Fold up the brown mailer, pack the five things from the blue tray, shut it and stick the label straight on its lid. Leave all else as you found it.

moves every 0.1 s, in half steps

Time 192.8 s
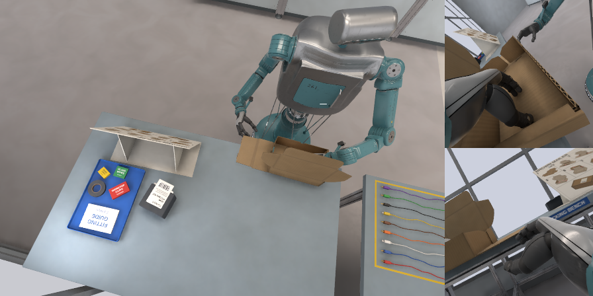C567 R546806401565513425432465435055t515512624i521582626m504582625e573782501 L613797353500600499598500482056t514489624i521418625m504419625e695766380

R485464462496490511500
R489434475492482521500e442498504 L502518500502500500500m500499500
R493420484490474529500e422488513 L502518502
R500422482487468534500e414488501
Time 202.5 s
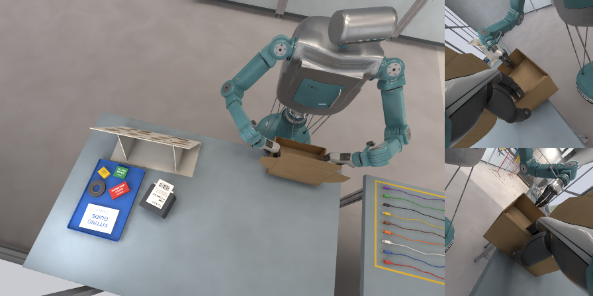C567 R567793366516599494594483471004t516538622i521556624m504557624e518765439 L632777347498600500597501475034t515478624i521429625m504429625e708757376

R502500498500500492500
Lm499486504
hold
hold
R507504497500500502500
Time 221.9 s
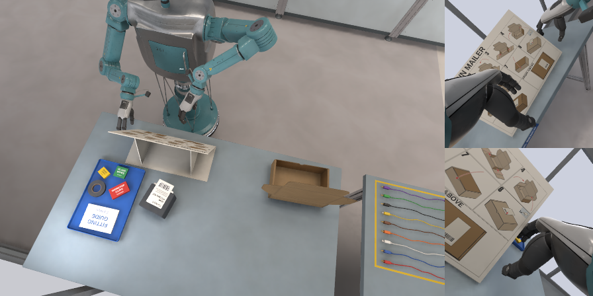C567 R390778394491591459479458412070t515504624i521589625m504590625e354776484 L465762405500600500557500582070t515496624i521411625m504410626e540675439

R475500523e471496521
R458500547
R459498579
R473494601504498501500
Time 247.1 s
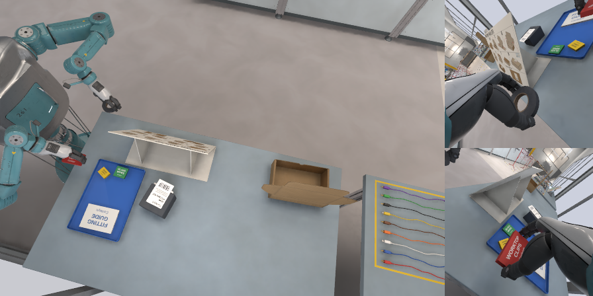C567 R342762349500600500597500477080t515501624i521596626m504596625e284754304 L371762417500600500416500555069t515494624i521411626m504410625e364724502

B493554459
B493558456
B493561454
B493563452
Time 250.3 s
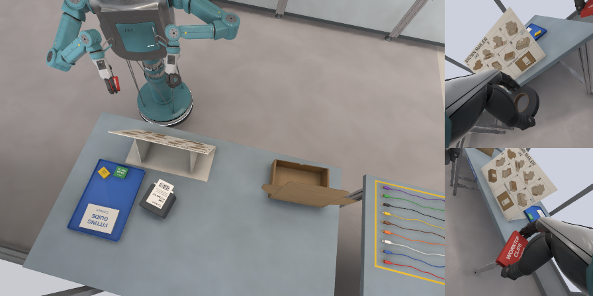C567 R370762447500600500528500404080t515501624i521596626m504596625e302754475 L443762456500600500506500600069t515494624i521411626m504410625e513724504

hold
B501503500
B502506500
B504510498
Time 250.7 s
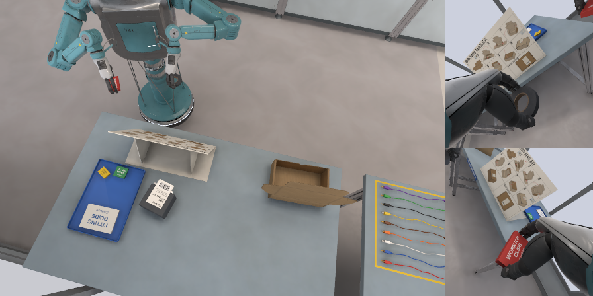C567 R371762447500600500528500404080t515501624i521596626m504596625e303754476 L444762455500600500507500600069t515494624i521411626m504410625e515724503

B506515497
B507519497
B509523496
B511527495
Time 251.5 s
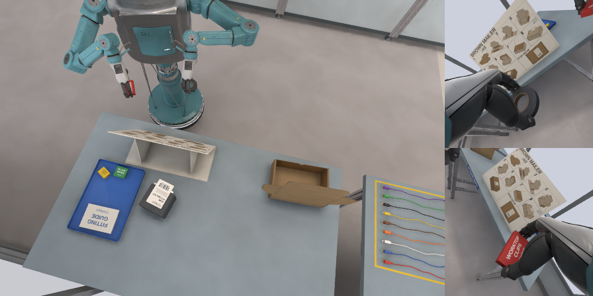C567 R390762442500600500525500403080t515501624i521596626m504596625e325754471 L463762448500600500510500600069t515494624i521411626m504410625e538724493

B518545492
B519549492
B520552492
Rt500516500m501495500 B522554491
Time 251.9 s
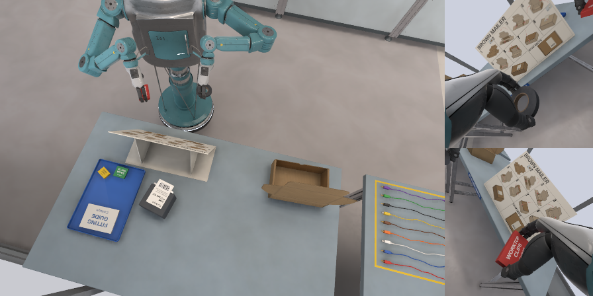C567 R411762435500600500523500403080t515501624i521596626m504596625e345754467 L485762439500600500512500599069t515494624i521411626m504410625e558724483

B523556490
B524559490
B524561490
B525563489
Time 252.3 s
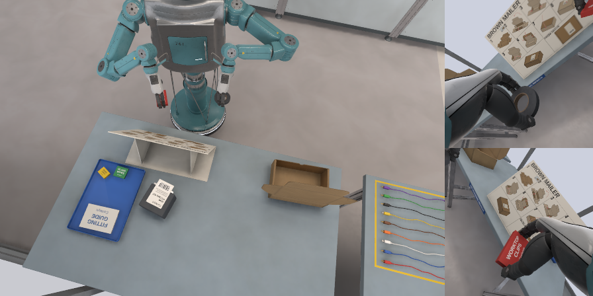C567 R435762426500600500520500402080t515501624i521596626m504596625e369754460 L508762428500600500515500599069t515494624i521411626m504410625e583724470

B526565489
B526566489
B526567489
B527568489
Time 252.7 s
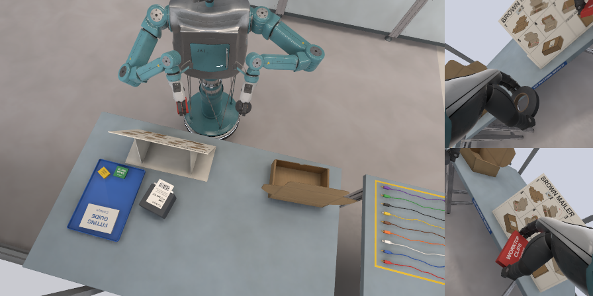C567 R460762416500600500516500401080t515501624i521596626m504596625e396754452 L534762415500600500519500598069t515494624i521411626m504410625e610724455

B528568489
B528568488
B527568488
B527568489
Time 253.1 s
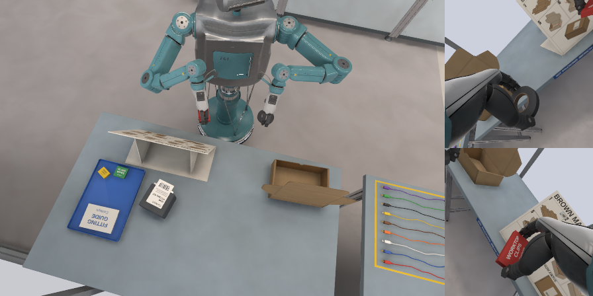C567 R483762406500600500513500401080t515501624i521596626m504596625e424754443 L557762403500600500522500598069t515494624i521411626m504410625e638724438

B527568489
B526567489
B526565489
B526563489
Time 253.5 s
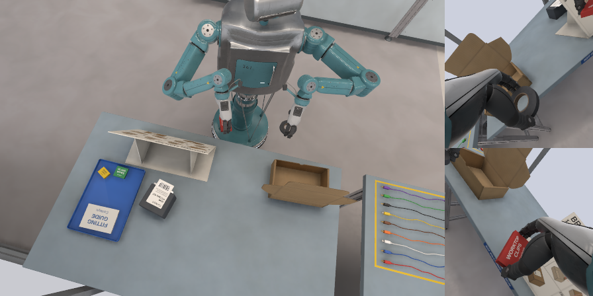C567 R512762392500600500509500400080t515501624i521596626m504596625e451754433 L586762386500600500525500597069t515494624i521411626m504410625e664724421

B525562489
B524561490
B523558491
B522555491
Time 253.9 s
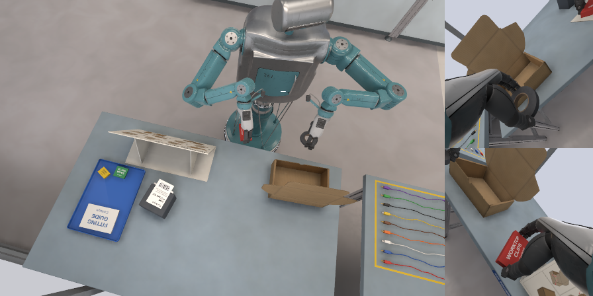C567 R535762380500600500506500400080t515501624i521596626m504596625e475754423 L609762372500600500528500596069t515494624i521411626m504410625e688724404

B521553491
B520551491
B518547492
B517544493
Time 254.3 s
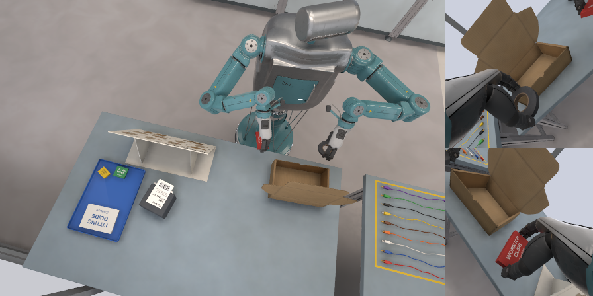C567 R552762371500600500504500400080t515501624i521596626m504596625e495754414 L625762361500600500531500595069t515494624i521411626m504410625e707724389

B516540493
B515537494
B513533495
B511529495
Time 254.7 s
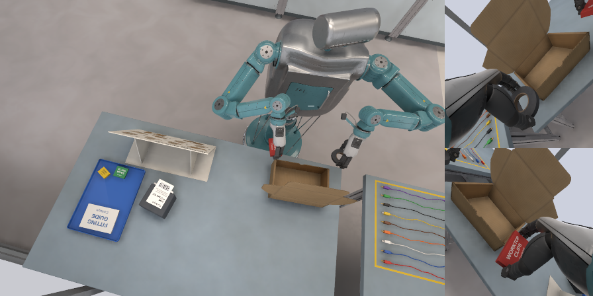C567 R567762362500600500502500400080t515501624i521596626m504596625e509754407 L640762350500600500533500594069t515494624i521411626m504410625e721724379

B510525495
B508521496
B507517498
B505513498
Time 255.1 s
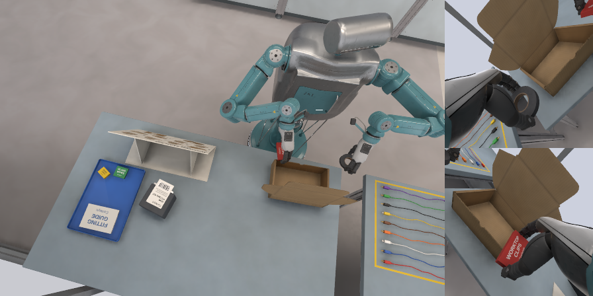C567 R574762357500600500500500400080t515501624i521596626m504596625e518754403 L647762345500600500534500594069t515494624i521411626m504410625e729724372

B503508499
hold
Li501509500
hold
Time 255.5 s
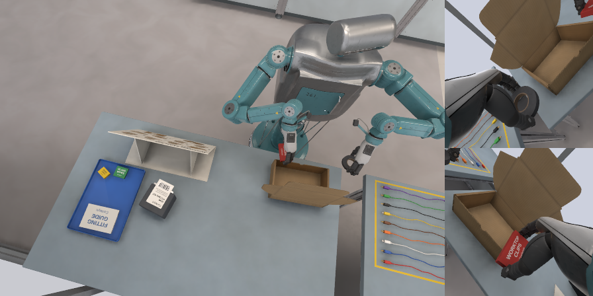C567 R577762356500600500500500400080t515501624i521596626m504596625e519754402 L649762344500600500534500594069t515494624i521411626m504410625e731724371

hold
Rt501516501i500490501m499495500
hold
hold
hold
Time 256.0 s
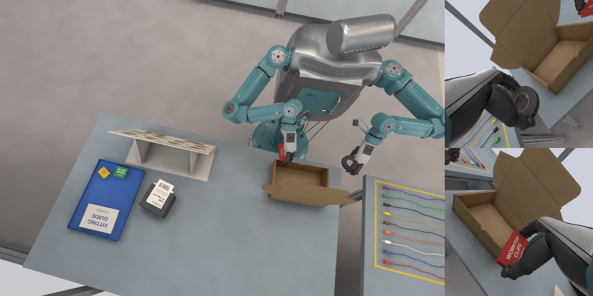C567 R577762356500600500500500400080t515501624i521596626m504596625e519754402 L649762344500600500534500594069t515495624i522411626m504410625e731724371

L466504487500496500500
L430506471500492500500
L402508462500488500500
L392508458500488500500
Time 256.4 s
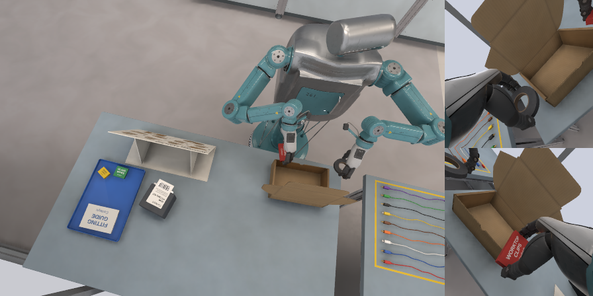C567 R577762356500600500500500400080t515501625i521596626m504596625e519754402 L637763338500600500529500596069t515495624i522411626m504410625e717726362

L388510457500488500500e379504455
L390514457500486500500e382502468
L403532458498488502500e398512481
L424558462498492502500e422526494
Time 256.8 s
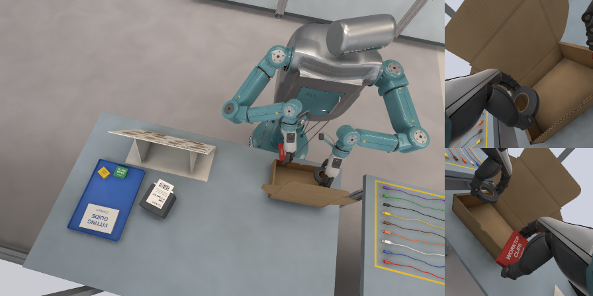C567 R576762356500600500500500400080t515501625i521596626m504596625e519754402 L614767329501600501520499598069t515495624i522411626m504410625e692727355

L457582469e456540503
L482594476498498502500e484546509
L496592481
L499582484
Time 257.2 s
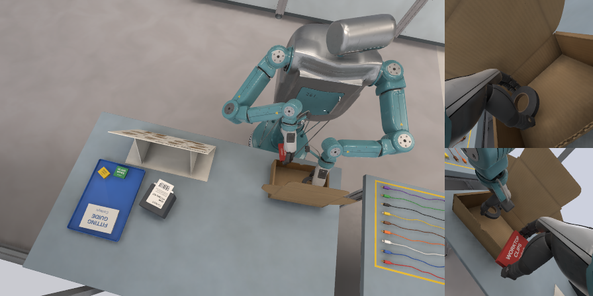C567 R577762356500600500500500400080t515501625i521596626m504596625e519754402 L608786324501600500518500598069t515495624i522411626m504410625e686736356

L500566490
L501550496t501489500i499507500m500504499
L500526500t500496500i500502500m500501500
Lt500501500i500499500m500499500
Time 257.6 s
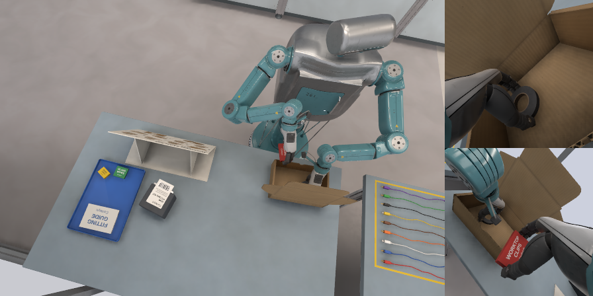C567 R577762356500600500500500400080t515501625i521596626m504596625e519754402 L608796323500600500518500598070t515495624i521411625m504409625e685741358

L500500500t500501500i500499500m500499500
Lt500501500i500498500m500498500
Lt500502500i500498500m500498500
Lt500506500i500495500m500494500
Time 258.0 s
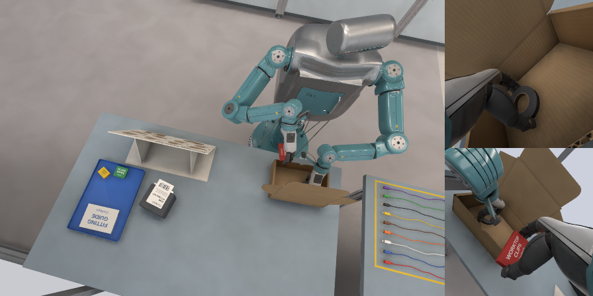C567 R577762356500600500500500400080t515501625i521596626m504596625e519754402 L608796323500600500518500598074t515497624i522409625m504407625e685741358

Lt500510500i500492500m500490500
Lt500507500i500494500m500492500
Lt500502500m500497500
Li499500500m500502500
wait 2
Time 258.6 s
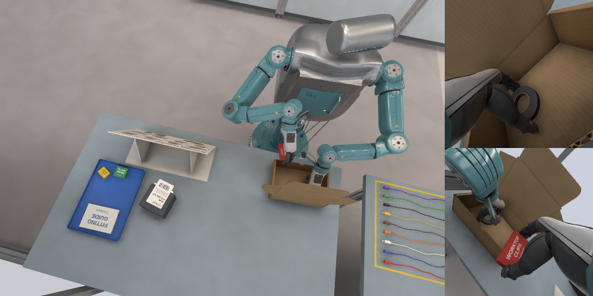C567 R577762356500600500500500400080t515501625i521596626m504596625e519754402 L608796323500600500518500598090t515505624i521401625m504400625e685741358

hold
L500494500
L502462502
L501426504e507460487
L502396513e505444485
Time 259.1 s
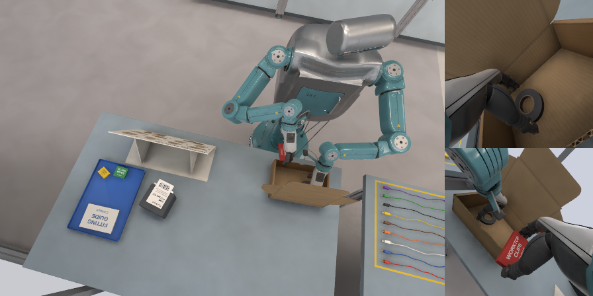C567 R577762356500600500500500400080t515501625i521596626m504596625e519754402 L608789323500600500518500598090t515505624i521401625m504400625e686738356

R503500495500502500500m501495500 L508382520t501497500i500503500m500503500e511440486
R516506460500508500500e509478475 L537390530502506500500t501495500i500508500m500508500e540446492
R531514421500516500500e519458455 L568414536502514498500i500505500m500505500
R538526393500524500500e541468447 L600450539500522498500t500496500i500504500m500505500
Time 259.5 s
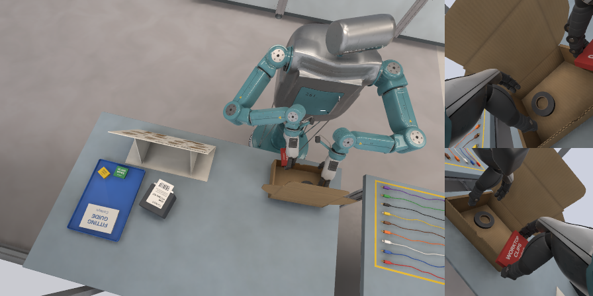C567 R579763351500600500496500400080t515501625i521596626m504596625e522750397 L613768328499600500521500598080t515502625i521407626m504406625e695726355

R537540389498524500500e559492453 L618478542500526500500t500495500i500503500m500504500
R525570415498516500500e545518479 L628492544502528500500t500499500i501500500m500501500
R511598445498508500500e523534507 L626494544502528498500t500495500i500503500m500502500
R500608469e512544523 L614496540502526498500t500498500i500502500
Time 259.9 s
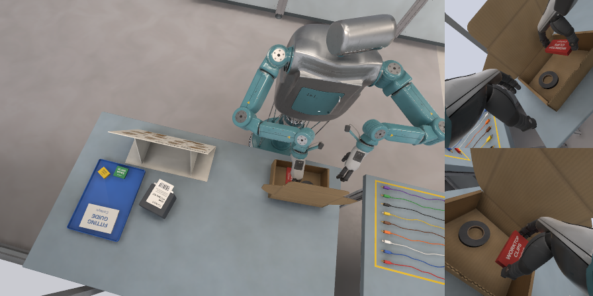C567 R585778330500600501482501402080t515501625i521596626m504596625e531752392 L641763338499600499541501591073t515497625i521409626m504409625e724724366

R496600481e509548528 L597496534502520498500t500496500m500502500
R496582489 L559500520502512498500t499500500m500501500
R497560495t501512500i499492501m500496500
R498534500t500504500i500497500m500499500 L500500500t500501500
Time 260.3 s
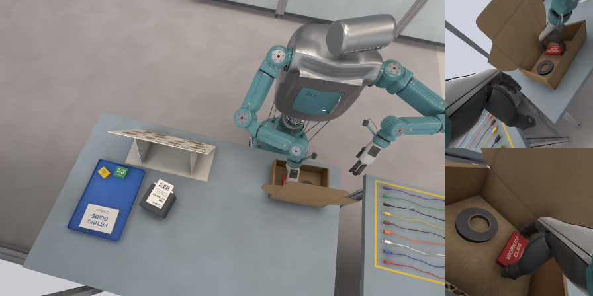C567 R585795327500600500482501402080t515501624i521596626m504596625e532759397 L654762343500600500550500586069t515495625i521411625m504411625e738722378

Rt500499500i500501500m500501500 L500500500500500500500
Rt500499500i500502500m500502500
R500502500t500499500i500502500m500502500
Rt500498500i500502500m500503500
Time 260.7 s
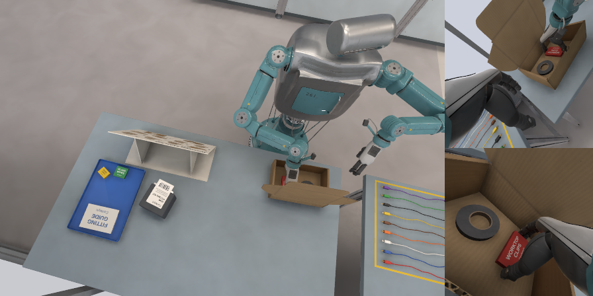C567 R585796327500600500482500402084t515498624i521598626m504597625e532760397 L654762343500600500550500586070t515496625i521411625m504411625e738722378

Rt500495500i500503500m500506500
Rt500494500i500503500m500507501
Rm500506501
Rm500504500
Rm500503500
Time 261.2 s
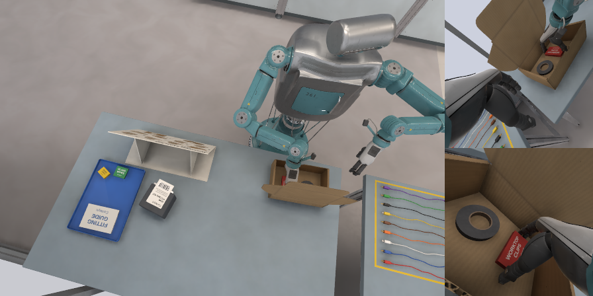C567 R585796327500600500482500402095t515492624i521602625m504603625e532760397 L654762343500600500550500586070t515496625i521411625m504411625e738722378

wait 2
Rm500501500
R500496500
R500462502m500499500
R501420504m500498500
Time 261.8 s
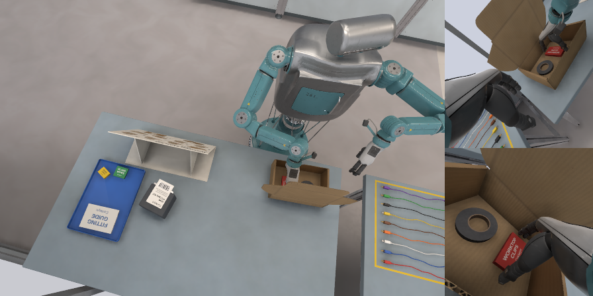C567 R585793327500600500482500402096t515491624i521602626m504605625e532759396 L654762343500600500550500586070t515496625i521411625m504411625e738722378

R503386513m500497500
R499374526500498500500t500504500i500498500e492450470
R475390550500488500500t500509500i500492500m500493500e462456494
R448420575502478500500t500512500i500489500m500488500e430470531
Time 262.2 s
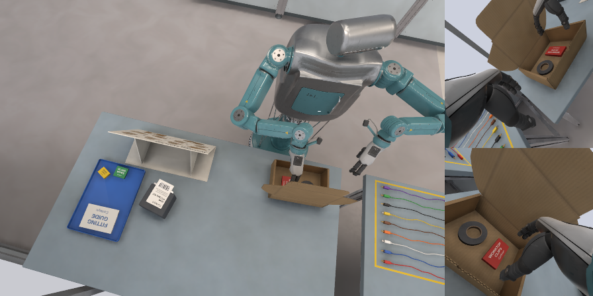C567 R582767335500600499487499401083t515498624i521595626m504598625e528750393 L654762343500600500550500586070t515496625i521411625m504411625e738722378

R424454595502468500500t500505500m500489500
R412478602502464500500t500504500m500495500
R415492597502466500500t500504500
R428494583502470500500t500509500i500497500m500499500
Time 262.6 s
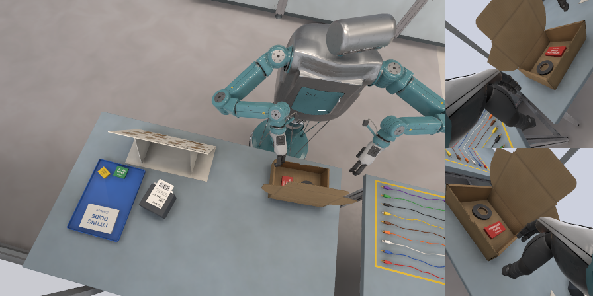C567 R564763355500600499511499401070t515505624i521590626m504591625e507747411 L654762343500600500550500586070t515496625i521411625m504411625e738722378

R457496550502480500500t500502500i499500500
Rt500498500i500500499
R500502502i500501500
hold
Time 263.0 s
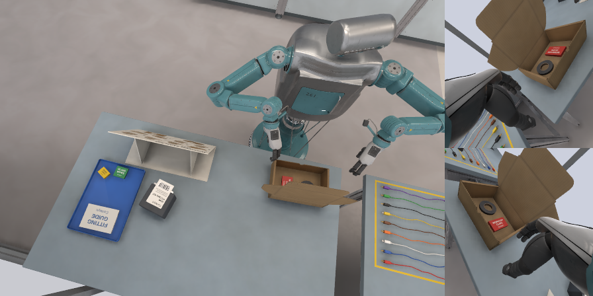C567 R561762359500600500517500402069t515505624i521589625m504590625e501745420 L654762343500600500550500586070t515496625i521411625m504411625e738722378

hold
B499498500
B498494501
B496489501
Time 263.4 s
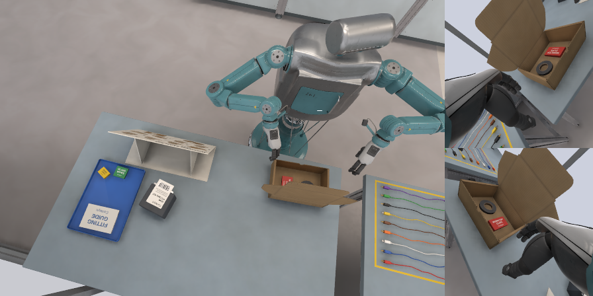C567 R560762360500600500517500402070t515505624i521590626m504590625e500745421 L653762344500600500550500587070t515496625i521411625m504411625e737722379

B495484501
B493480502
B491476503
B490472503
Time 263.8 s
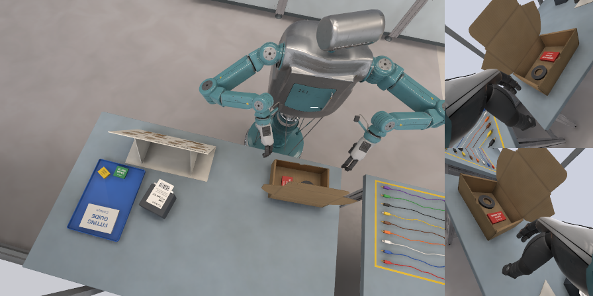C567 R551762365500600500518500402070t515505624i521590626m504590625e492745424 L645762349500600500550500587070t515496625i521411625m504411625e730722384

B489468503
R498500500 B488464503
B486460504
B485456505
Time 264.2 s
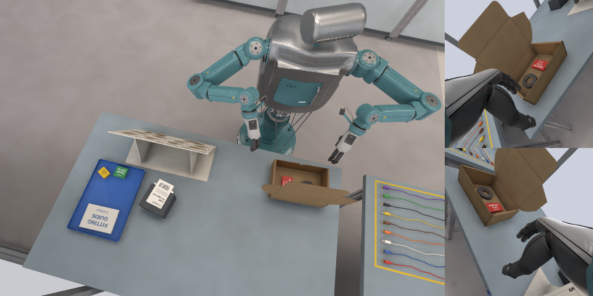C567 R539762371500600500519500402070t515505624i521590626m504590625e478745431 L633762356500600500549500587070t515496625i521411625m504411625e716722393

B484453505
B483450505
B482447505
B481444505
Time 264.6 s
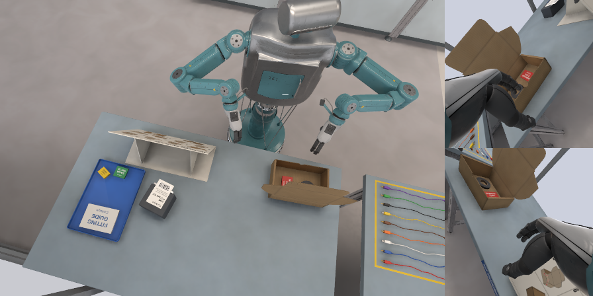C567 R517762382500600500521500402070t515505624i521590626m504590625e458745440 L611762369500600500547500588070t515496625i521411625m504411625e697722405

B479442506
B479440506
B478437506
B478435506
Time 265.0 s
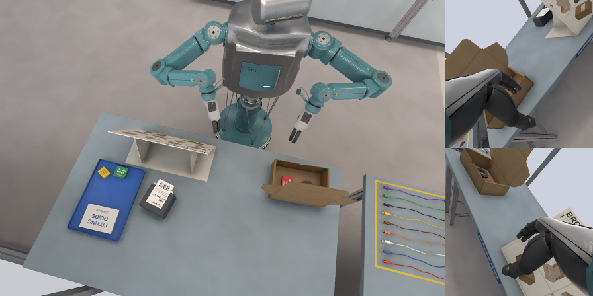C567 R493762394500600500523500403070t515505624i521590626m504590625e433745451 L587762383500600500546500589070t515496625i521411625m504411625e673722420

B477434507
B477433507
L500500500 B477432507
B476431507
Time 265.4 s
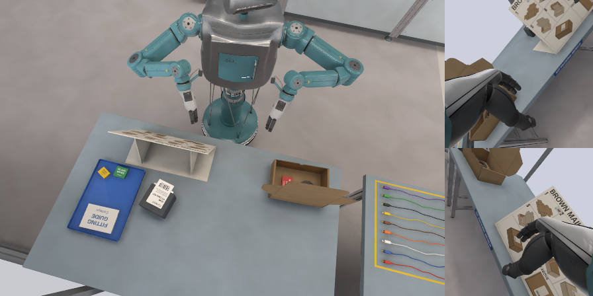C567 R470762405500600500524500403070t515505624i521590626m504590625e406745462 L564762396500600500544500590070t515496625i521411625m504411625e646722437

B476430507
B476430507
B476431507
B476431507
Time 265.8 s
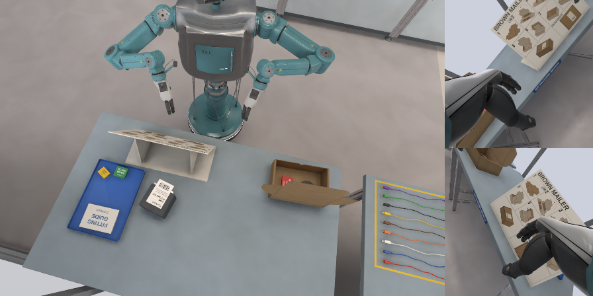C567 R439762419500600500527500404070t515505624i521590626m504590625e377745473 L533762412500600500542500591070t515496625i521411625m504411625e617722453

B477432506
B477433506
B477434507
B478435507
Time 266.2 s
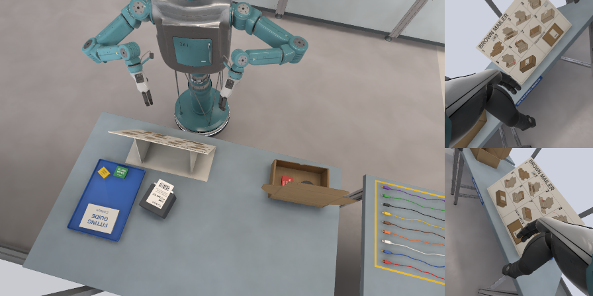C567 R412762431500600500529500404070t515505624i521590626m504590625e349745483 L507762425500600500540500592070t515496625i521411625m504411625e589722468

B479437506
B479440506
B480442506
B481445505
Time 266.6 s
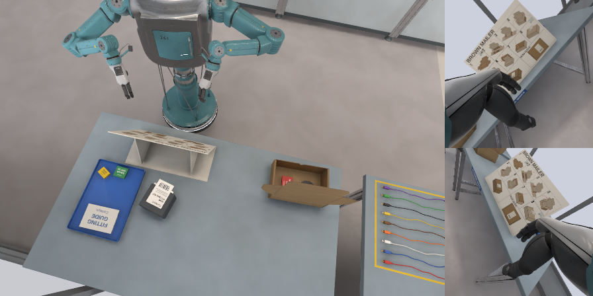C567 R388762440500600500530500405070t515505624i521590626m504590625e323745491 L482762436500600500538500592070t515496625i521411625m504411625e564722481

B482448505
B483450505
B484453505
B485457504
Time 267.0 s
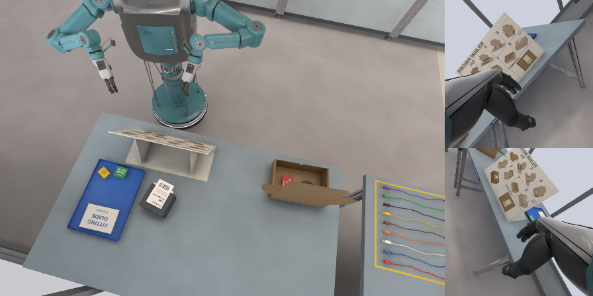C567 R368762448500600500532500405070t515505624i521590626m504590625e302745498 L462762445500600500537500593070t515496625i521411625m504411625e543722491

B486461504
B488465504
B489469503
B490473502
